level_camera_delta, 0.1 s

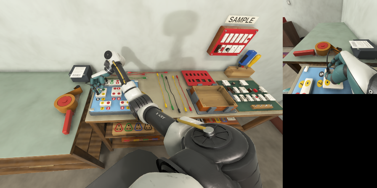R -245 503 434, -11 79 -61, -98 0 18, 10, tips 15 29 124, 15 65 125, 7 44 74, -10 40 66, -22 39 59. Base. Head -38 46. Camera 578, 4 77 64, 100 -5 0

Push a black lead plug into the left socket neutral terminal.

R502487502500500500499t500501500i500500500m500500500r500500500l500500500 B500500500
